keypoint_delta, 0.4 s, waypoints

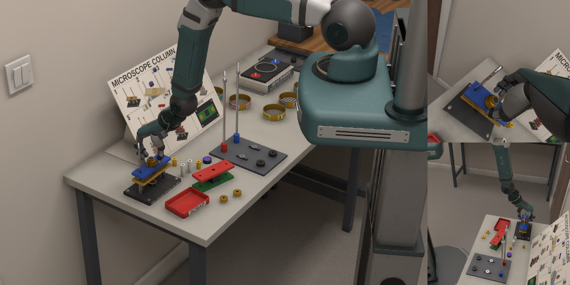R -181 1109 1706, 1 100 0, -82 1 57, 38, tips 15 20 124, 24 73 125, 6 74 125. Base. Camera 1220, 0 53 85, 100 0 0

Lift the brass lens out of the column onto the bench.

R501507500495501504505500497t501505500i500495500m500495500 B500500500
